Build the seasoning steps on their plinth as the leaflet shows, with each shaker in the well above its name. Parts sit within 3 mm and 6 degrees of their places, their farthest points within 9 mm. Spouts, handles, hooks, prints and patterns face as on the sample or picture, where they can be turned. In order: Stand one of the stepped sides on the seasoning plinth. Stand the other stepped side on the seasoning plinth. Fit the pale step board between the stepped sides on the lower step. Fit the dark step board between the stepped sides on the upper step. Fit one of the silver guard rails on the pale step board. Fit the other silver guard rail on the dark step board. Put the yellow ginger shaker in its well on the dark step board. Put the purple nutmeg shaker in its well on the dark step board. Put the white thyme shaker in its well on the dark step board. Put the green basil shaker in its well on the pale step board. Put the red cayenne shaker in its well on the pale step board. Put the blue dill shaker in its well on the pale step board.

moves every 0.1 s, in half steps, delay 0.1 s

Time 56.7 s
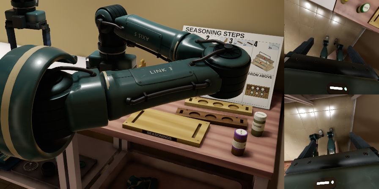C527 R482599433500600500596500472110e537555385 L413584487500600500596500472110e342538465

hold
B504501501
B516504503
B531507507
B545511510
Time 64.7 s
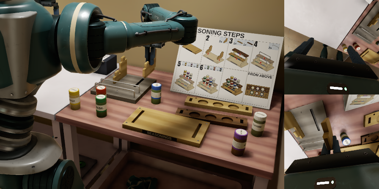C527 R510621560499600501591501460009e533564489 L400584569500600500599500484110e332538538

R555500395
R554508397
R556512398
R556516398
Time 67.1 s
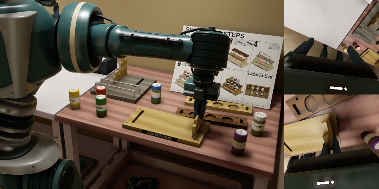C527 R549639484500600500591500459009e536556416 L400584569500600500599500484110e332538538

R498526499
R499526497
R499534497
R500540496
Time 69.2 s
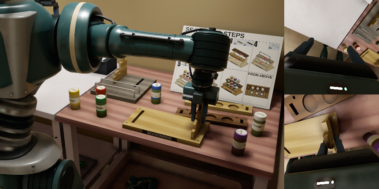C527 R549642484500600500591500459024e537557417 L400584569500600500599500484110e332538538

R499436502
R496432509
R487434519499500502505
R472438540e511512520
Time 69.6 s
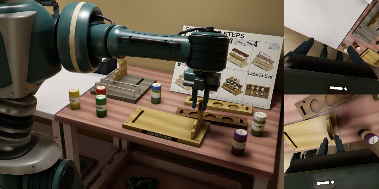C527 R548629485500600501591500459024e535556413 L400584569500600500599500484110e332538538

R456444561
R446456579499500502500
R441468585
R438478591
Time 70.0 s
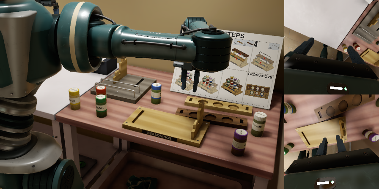C527 R539618498499600500591501459029e539558421 L400584569500600500599500484110e332537538

R436484590
R436490590499500502500
R437494593
R437496593
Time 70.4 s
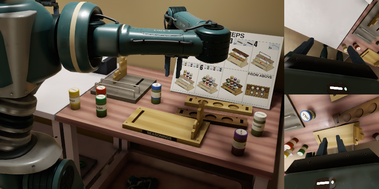C527 R526614517499600499591501459029e544560442 L400584569500600500599500484110e332537538

R438498591500500500500
R438500591
R438502591
R438502591e468504602
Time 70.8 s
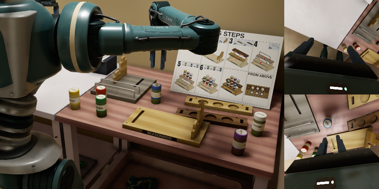C527 R513614536498600499591501459029e542563465 L400584569500600500599500484110e332537538

R438502591e460500600
R438504591e455500598
R438506591
R438506591
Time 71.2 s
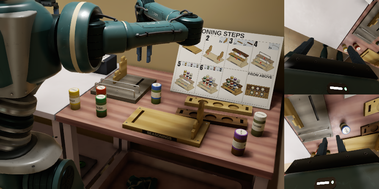C527 R501615555499600498591501459029e534563486 L400585569500600500599500484110e332538538

R438504591
R439508589
R441510590
R441512590
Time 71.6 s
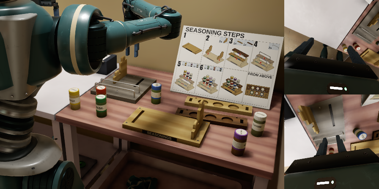C527 R488616574498600498591501459029e520564505 L400584569500600500599500484110e332538538

R442514586
R453514571
R467514551
R483510528
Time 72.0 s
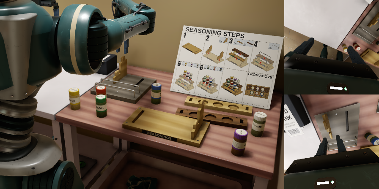C527 R477619591498600498591501459029e500564519 L400584569500600500599500484110e332538538

R495506511
R501502503500500500500
hold
hold
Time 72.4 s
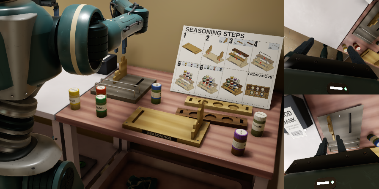C527 R476620593498600498591501459029e494565521 L400584569500600500599500484110e332538538

hold
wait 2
R500514500
R499530497501500498500
R500548496
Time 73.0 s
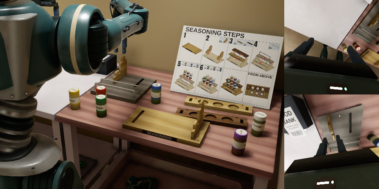C527 R476621593498600499591501459029e494565521 L400584569500600500599500484110e332538538

R500558496503500499500
R499556497503500499500
R498548499
R500542500
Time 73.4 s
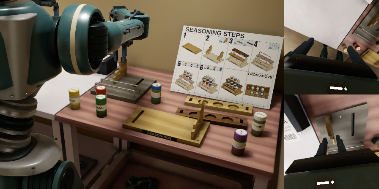C527 R475631592499600500591501459029e495570521 L400584569500600500599500484110e332538538

R500542500
R500540500
R500536500
R500522500
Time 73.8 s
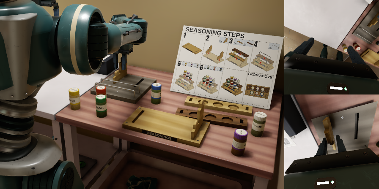C527 R475640593499600500591501459029e493575521 L400584569500600500599500484110e332538538

R500510500
hold
hold
R500500500500500500471
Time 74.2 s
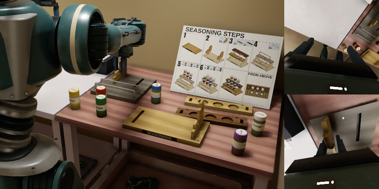C527 R475643593499600500591501459029e493576521 L400584569500600500599500484110e332538538

hold
hold
hold
hold
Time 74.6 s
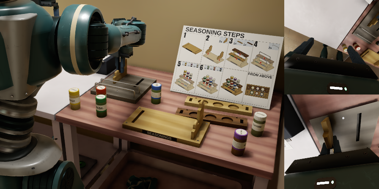C527 R475643593499600500591501459009e493576521 L400584569500600500599500484110e332538538

hold
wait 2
R500484500
R501468498
R502452490
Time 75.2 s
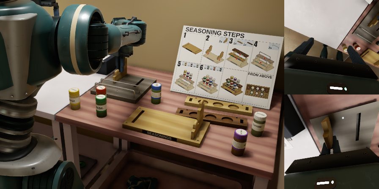C527 R475641593499600500591501459009e493576521 L400584569500600500599500484110e332538538

R506444476
R515440452
R523444423
R527456403
